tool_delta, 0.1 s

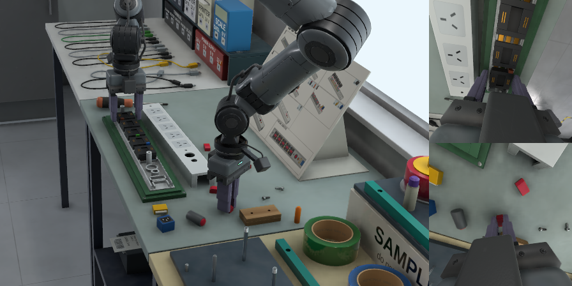R 66 768 1262, 0 100 0, 55 0 83, 13. L -197 744 1650, -1 100 0, -94 -1 -34, 55. Base. Camera 786, 2 44 90, 100 -5 0

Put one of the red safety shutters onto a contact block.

R502500492500500500487 L500500491 B500500500
